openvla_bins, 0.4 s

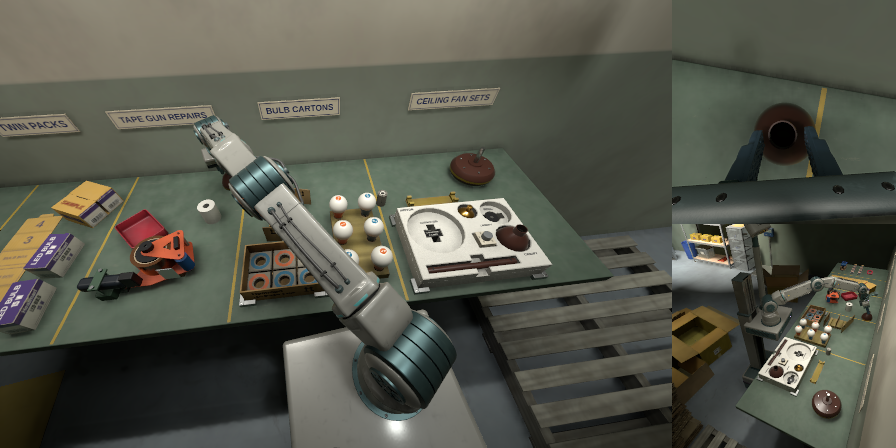R -380 -197 914, -18 25 95, 92 -30 25, 43. Base. Camera 669, 0 -62 -79

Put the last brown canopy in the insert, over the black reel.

127 129 132 128 129 128 85 128 128 128
